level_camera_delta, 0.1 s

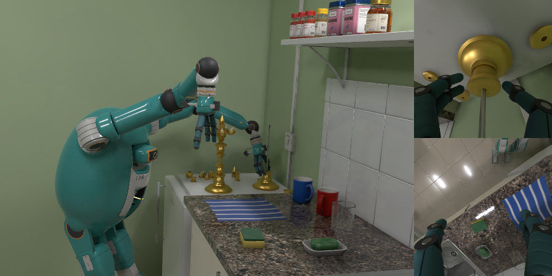R 3 266 1526, 0 100 0, 31 0 95, 126, tips 0 -75 146, 12 74 147, -12 74 147. L 319 553 2337, 32 92 -20, 49 2 87, 66, tips 0 42 142, 12 -41 143, -12 -41 143. Base. Camera 633, 1 17 99, 100 -4 0

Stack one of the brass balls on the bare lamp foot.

R499499500 L482487511500500500499t500500500i500500500m500500500 B500500500
